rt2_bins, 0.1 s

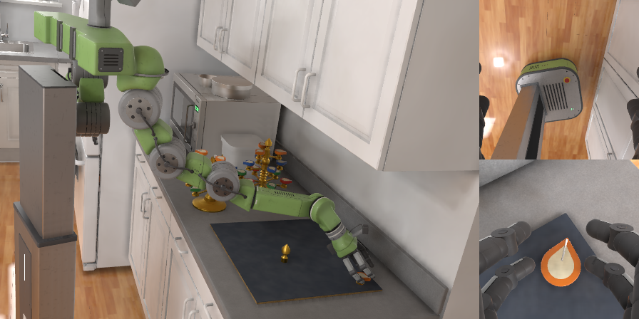R 679 -602 51, 49 -51 -71, -72 -70 0, 46, tips 18 -31 147, 18 31 147, -18 31 147, -18 -31 147. L 164 532 128, 0 0 -100, 98 -21 0, 126, tips 18 74 147, 18 -74 147, -18 -74 147, -18 74 147. Base. Camera -548 -1490 893, 57 74 -35, 81 -57 13

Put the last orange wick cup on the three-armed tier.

0 128 128 128 128 128 128 162 128 128 128 128 128 128 128 128 128 128 128 128 128 128 128 128 128 128 0 128 128 128 128 128 128 128 128 128 128 128 128 128 128 128
